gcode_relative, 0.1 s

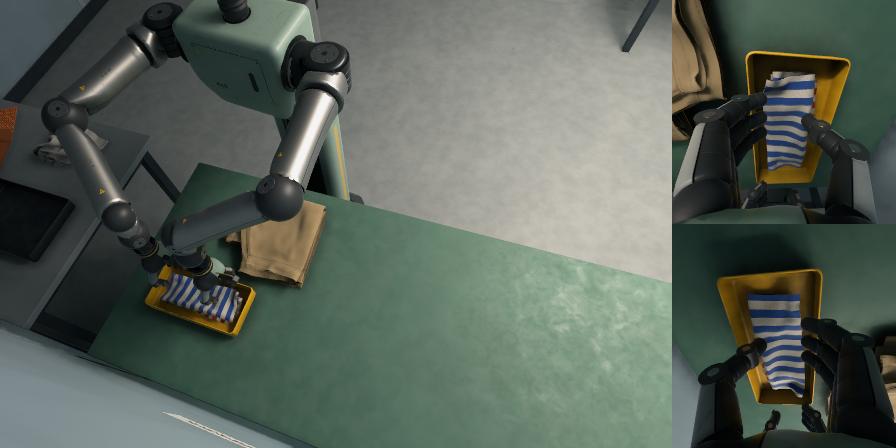R 586 -97 112, 7 0 -100, -99 -9 -7, 40, tips 0 -30 145, 23 28 147, 0 28 147, -23 28 147. L 570 70 110, 6 1 -100, 99 9 7, 40, tips 0 30 145, 23 -28 147, 0 -28 146, -23 -28 147. Base. Camera 762 663 1280, -39 -28 -88, -42 90 -10

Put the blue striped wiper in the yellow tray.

T1 G91 G1 X-1.0 Y0.0 Z4.0 A0.0 B0.0 C0.0 S42.3
T1 M100 (thumb) 0.0 -1.9 0.0
T1 M100 (index) 0.0 1.9 0.1
T1 M100 (middle) 0.0 1.9 0.1
T1 M100 (ring) 0.0 1.9 0.1
T2 G91 G1 X-0.9 Y0.6 Z3.0 A0.0 B0.0 C0.0 S41.9
T2 M100 (index) 0.0 -1.9 0.1
T2 M100 (middle) 0.0 -1.9 0.1
T2 M100 (ring) 0.0 -1.9 0.1
